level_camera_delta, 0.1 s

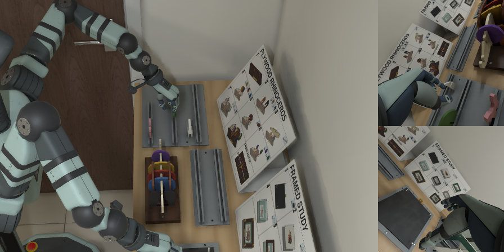R -63 1264 658, 0 100 0, 100 0 7, 81, tips 13 -10 103, 18 89 104, 3 90 105, -11 90 102. L -53 1397 1273, 1 100 -1, -94 1 34, 10, tips 12 -23 105, 13 -55 106, 5 -37 62, -8 -34 55. Base. Camera 1522, 1 76 65, 100 -1 0

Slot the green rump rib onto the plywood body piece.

R500500500500500500500 L506506529500482500501t500500500i501500500m500500500r500500499 B500500500
